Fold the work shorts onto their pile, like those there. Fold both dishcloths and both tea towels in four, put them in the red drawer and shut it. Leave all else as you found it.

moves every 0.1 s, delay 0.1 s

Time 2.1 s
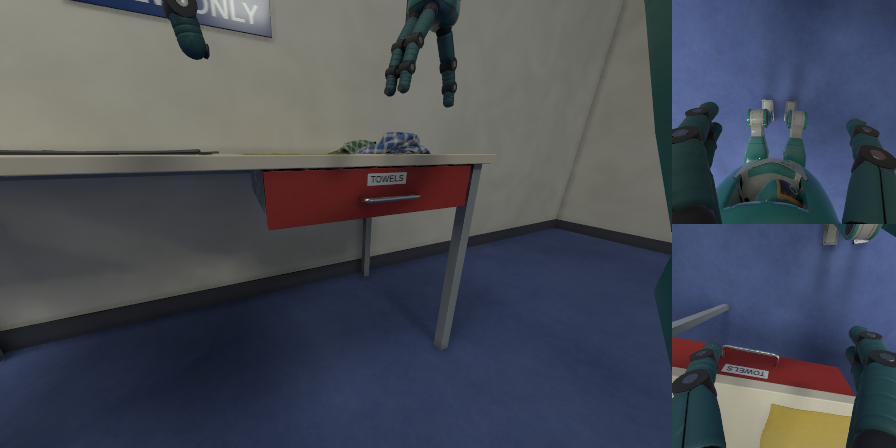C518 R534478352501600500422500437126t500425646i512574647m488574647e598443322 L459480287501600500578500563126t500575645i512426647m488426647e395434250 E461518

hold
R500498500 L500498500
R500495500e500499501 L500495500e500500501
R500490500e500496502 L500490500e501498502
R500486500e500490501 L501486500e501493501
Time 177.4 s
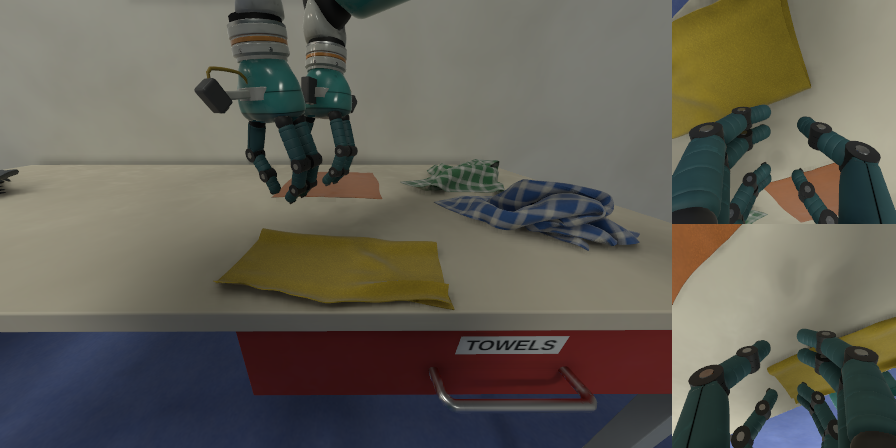C526 R493523348494599492583500444027t500477646i512521646m488522647e552458303 L481524329505600508417500556027t500522645i512479646m488479646e408460297 E500526

hold
B499497505
B497491515
B494484525
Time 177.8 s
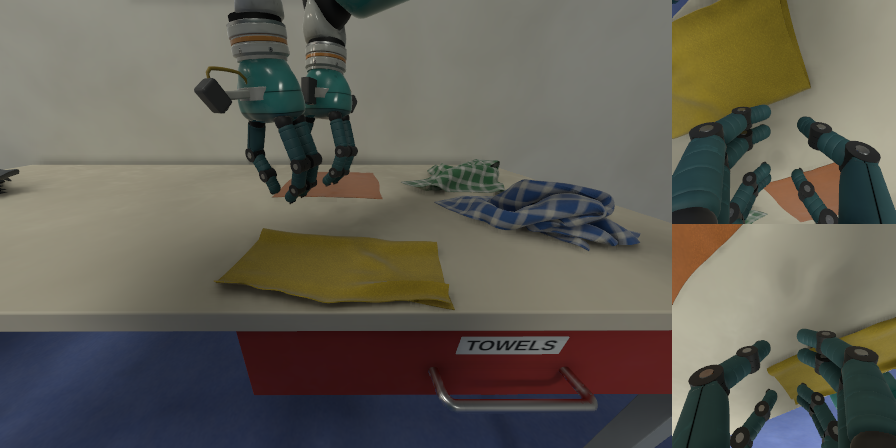C526 R493524348494600492583500444027t500477646i512521646m488522647e552458303 L481524329506600508417500556027t500522645i512479646m488479646e408460295 E500526

B492478534
B491473542
B490470548
B489467552
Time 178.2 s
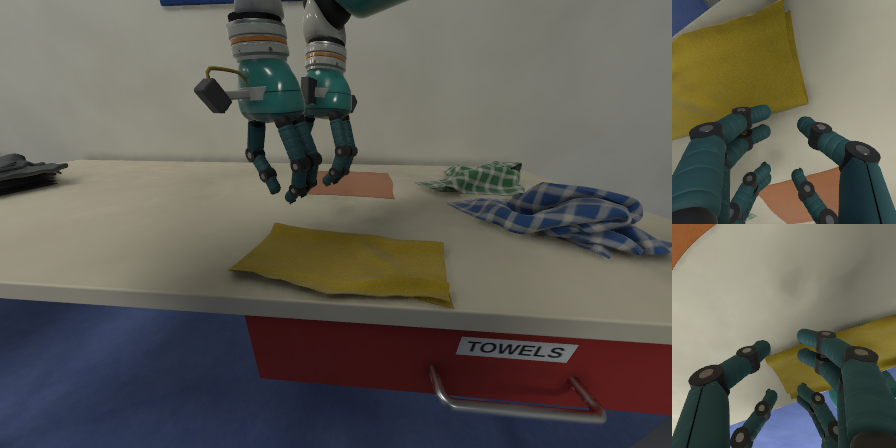C526 R493523348494600492583500444027t500477646i512521646m488522647e552458304 L481524329506599508417500556027t500522645i512479646m488479646e408460294 E500526

L500500500 B488466554
B488466554
B489467552
B490469549
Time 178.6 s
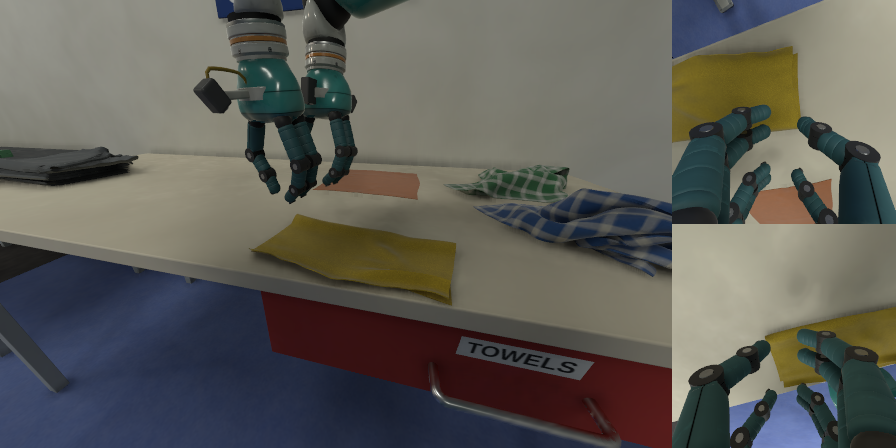C526 R493523348494600492583500444027t500477646i512521646m488522647e552458304 L480523329506599508417500556027t500522645i512479646m488479646e408460294 E500526

B491474542
B493479534
B495485525
B497491516
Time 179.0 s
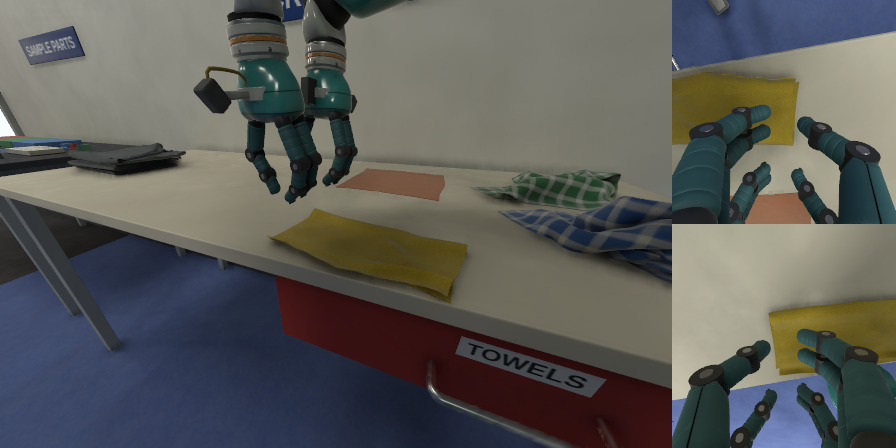C526 R493523348494600492583500444027t500477646i512521646m488522647e552458304 L480523329505599508417500556027t500522645i512479646m488479646e408460296 E500526

B498496506
hold
hold
hold
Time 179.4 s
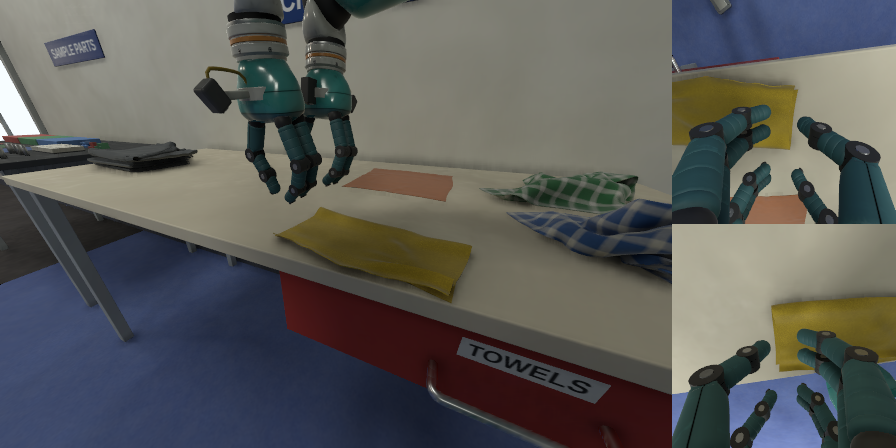C526 R493523348494600492583500444027t500477646i512521646m488522647e552458303 L480524329505600508417500556027t500522645i512479646m488479646e408460297 E500526

hold
R500501500 L500501500
R500506501499500499500 L500505501499500499500
R500512502498500497500 L499511502498500498500
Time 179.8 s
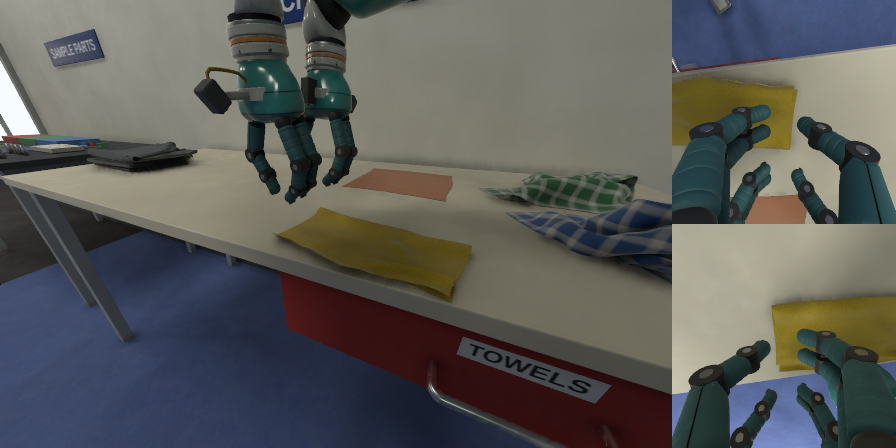C526 R493524348494600492583500444027t500477646i512521646m488522647e552458303 L480524329506600508417500556027t500522645i512479646m488479646e408460297 E500526

R499519503498500495500 L498518503497501496500
R499524503497499495500 L498523503496501495500
R499526502498500496500 L499526502497501496500
R500525501499500498500 L500525501
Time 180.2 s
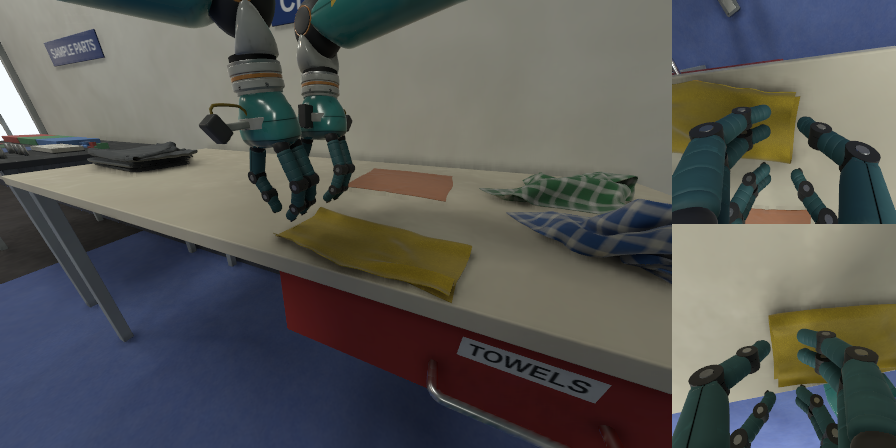C526 R493534349502599488583492445027t500477646i512521646m488522647e543465302 L480534330512599503418509557027t500522645i512479646m488478646e406467296 E500526

R500520500 L500520500
R500513500 L500512500
R500506500 L500506500
hold
